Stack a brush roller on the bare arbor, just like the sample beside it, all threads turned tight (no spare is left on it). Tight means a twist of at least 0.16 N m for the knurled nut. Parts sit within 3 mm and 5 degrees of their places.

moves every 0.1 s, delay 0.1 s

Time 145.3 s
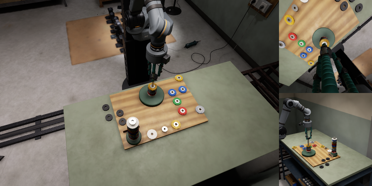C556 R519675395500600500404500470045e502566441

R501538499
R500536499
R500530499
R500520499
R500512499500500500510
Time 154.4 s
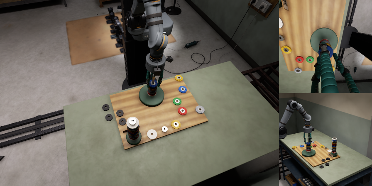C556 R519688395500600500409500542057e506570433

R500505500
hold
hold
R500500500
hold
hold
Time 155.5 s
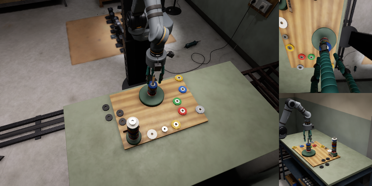C556 R518673394500600499410500544055e503565441

R467497480501504500500
R461519475501505500500
R462531475500504500500
R464536476499504501500
R465536477499505501500
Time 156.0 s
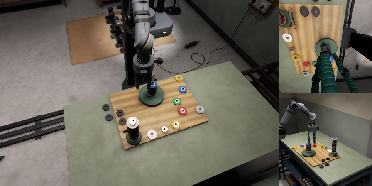C556 R500682383500600501414500550055e495572429

R464536477499505500500
R464536477499504500500
R463536476499504500500
R463535476498503501500
R464532477498503501500
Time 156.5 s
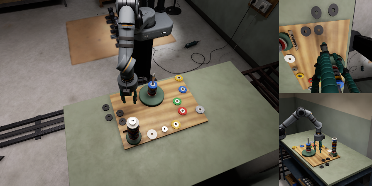C556 R480702371500600501418500557055e484588413

R466528478
R472520482
R480512487498501501500
R490505493
hold
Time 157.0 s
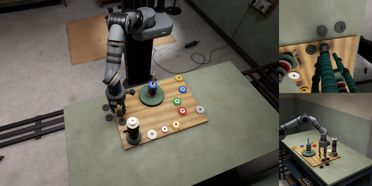C556 R467712363500600500419500559055e477600407

R500500499
R500500500500500500500
R500500500
hold
R501502500
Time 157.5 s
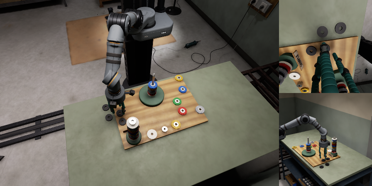C556 R467712363500600500419500559055e477600407

R501511500
R502520499
R501520499
R500515499500500500484
R500508500
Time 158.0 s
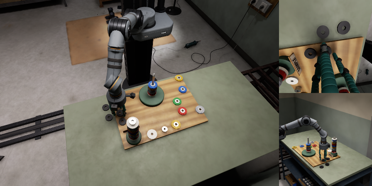C556 R468720362500600500419500559054e477605405

R500503500
R500501500
hold
hold
R500491501500500500494
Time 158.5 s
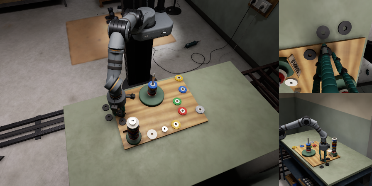C556 R468720363500600500419500559044e477606405

R502479502
R508468506500501500500
R516462510500502500500e508470517
R524460514501503500500
R527462518501504499500
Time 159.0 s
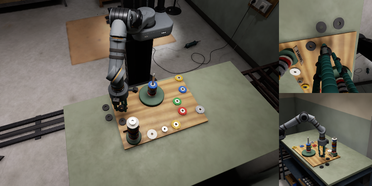C556 R475701367499600499421500562044e481592412

R530463519501504499500
R531463519501504500500
R530463519502505500500
R530464519502506499500
R530464520501506499500
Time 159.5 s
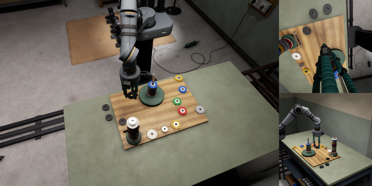C556 R491681377500600499428501569044e490575426

R530464520501505500500
R531464520501505500500
R531464519502505500500
R532466519502505500500
R533469520501505500500
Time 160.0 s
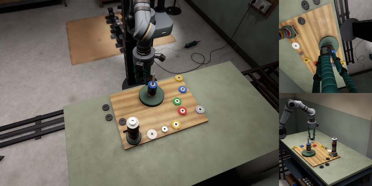C556 R506663387500600499434500575044e498565441

R533479521501504500500
R530491520
R520505512501501499500
R509513505
R502510501
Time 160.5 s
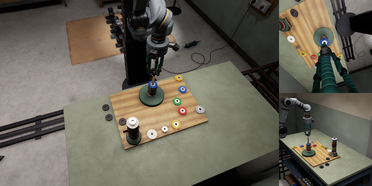C556 R519661395500600500437500578044e503563447

hold
R500500500
hold
hold
R499502500
R499503500500499500500
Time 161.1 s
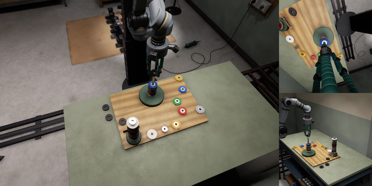C556 R519662395500600500437500578044e503563446

R500504500
R500505500
R500506500
R500505500
R500505500
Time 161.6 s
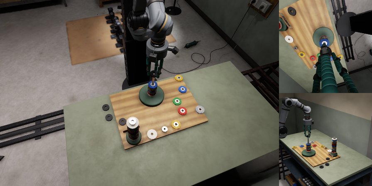C556 R519665395500600500436500577044e504563445

R500506500
R500506500
R500505500
R500505500
R500505500
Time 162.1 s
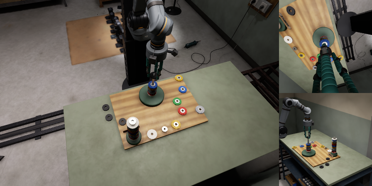C556 R519667395500600500436500577044e504564444

R500504500
hold
hold
hold
R500508500
